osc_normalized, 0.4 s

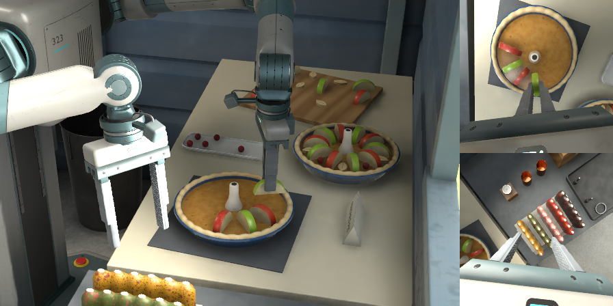R 577 -455 218, 15 -9 -99, -50 -87 0, 80. L 646 -48 98, -1 1 -100, -55 84 1, 15. Base. Camera 1140 -1304 958, -37 78 -51, 90 43 1

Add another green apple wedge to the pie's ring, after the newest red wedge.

[0.000, 0.000, 0.000, 0.000, 0.000, 0.000, -0.25, 0.004, -0.004, -0.004, 0.000, 0.000, 0.000, 0.79, 0.000, 0.000, 0.000]
